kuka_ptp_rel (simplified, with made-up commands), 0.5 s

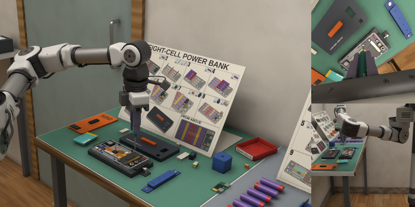R joints -59 102 72 115 71 101 134, 653 -9 960, 0 0 -100, -24 -97 0, 14. Torso joints 537. Base. Camera 132 -912 1466, 51 77 -38, 84 -53 3

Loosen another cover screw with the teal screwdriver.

PTP_REL {A1 -0.05, A2 -0.63, A3 0.69, A4 0.50, A5 0.79, A6 -0.43, A7 0.47}
GRIP(0.0)
